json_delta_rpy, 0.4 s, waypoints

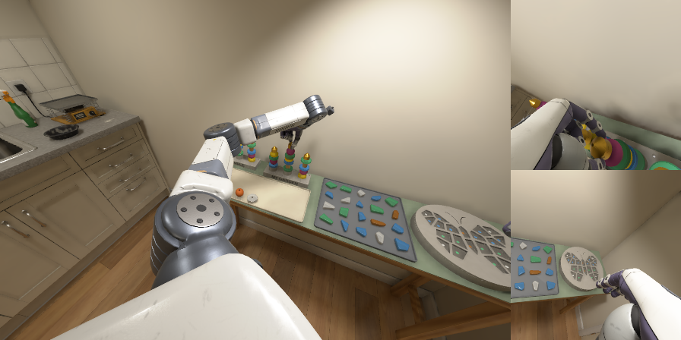R 477 30 424, 0 0 -100, 100 0 0, 96, tips 15 -12 123, 21 106 124, 4 106 125, -13 107 122, -28 104 102. L 542 595 203, 0 0 -100, -2 -100 0, 10, tips 7 -29 124, 24 -63 126, 7 -45 69, -10 -42 62, -22 -40 56. Base. Head 63 40. Camera 89 75 608, 35 68 -64, 89 -46 0

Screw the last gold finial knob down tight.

{"right": {"position": {"x": -0.2, "y": 0.4, "z": 0.8}}, "left": {"position": {"x": -0.3, "y": 0.0, "z": -0.3}, "rotation": {"roll": 0.2, "pitch": -0.1, "yaw": -0.6}, "grip": 0.04, "thumb": {"thumb_x": -8.1, "thumb_y": -2.8, "thumb_z": -0.1}, "index": {"index_x": 8.2, "index_y": 2.9, "index_z": 0.0}, "middle": {"middle_x": 0.0, "middle_y": 0.0, "middle_z": 0.1}, "ring": {"ring_x": 0.0, "ring_y": 0.0, "ring_z": 0.2}, "little": {"little_x": 0.7, "little_y": -0.1, "little_z": -0.8}}, "base": {"forward": -0.1, "left": -0.2, "turn_left": 0.0}, "head": {"pan": -0.8, "tilt": -0.2}}
